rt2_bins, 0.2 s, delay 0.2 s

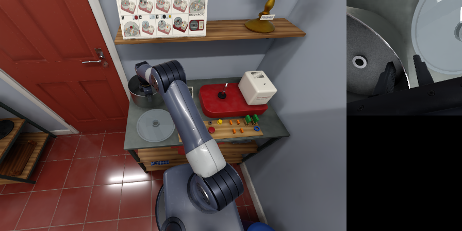R 631 241 109, 0 -1 -100, -98 -18 0, 34. Base. Camera 13 147 773, 57 -6 -82, -11 -99 0

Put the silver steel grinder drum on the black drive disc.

0 128 128 119 128 128 128 175 128 128 128
